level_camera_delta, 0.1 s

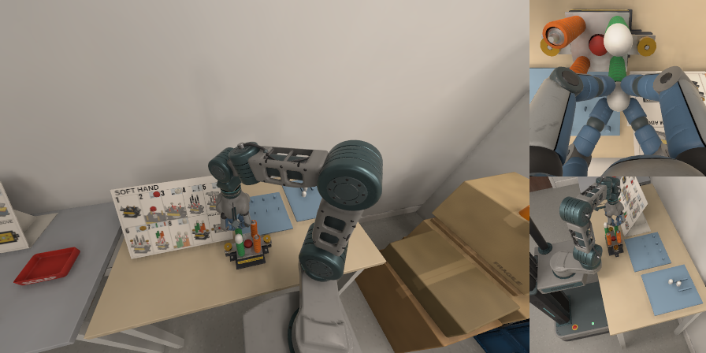R -100 542 361, -1 100 0, -84 -1 54, 18, tips 0 -17 157, 18 0 157, 0 20 158, -19 0 156. Base. Camera 747, 0 67 75, 100 0 0

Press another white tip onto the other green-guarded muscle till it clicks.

R500498500500500500485t499515492i478500487m500476487r520500489
